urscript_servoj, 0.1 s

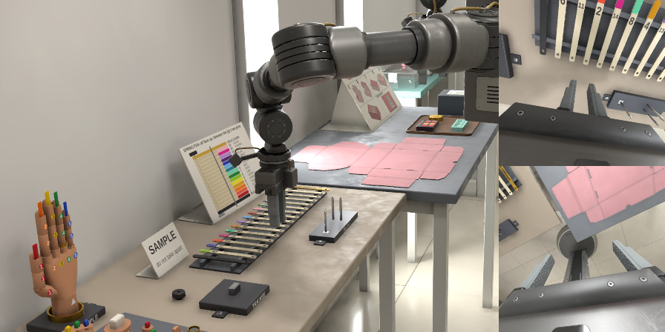R joints 139 18 -124 139 -46 21 -155, 356 -151 296, 0 0 -100, 0 -100 0, 110. L joints 99 66 -121 110 -67 -4 -34, 421 463 86, 0 -1 -100, 23 -97 1, 21. Torso joints 765. Camera -532 1737 665, 60 -75 -28, -79 -61 -6
servoj([2.4313, 0.3063, -2.1558, 2.4180, -0.7956, 0.3581, -2.7041]) # right
rq_move(0) # right
servoj([1.7268, 1.1475, -2.1081, 1.9165, -1.1737, -0.0649, -0.6010]) # left
rq_move(205) # left
set_torso([0.765])

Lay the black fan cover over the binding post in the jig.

servoj([2.4300, 0.3057, -2.1567, 2.4179, -0.7956, 0.3570, -2.7045]) # right
servoj([1.6913, 1.1818, -2.1248, 1.7415, -1.1266, -0.0273, -0.7983]) # left
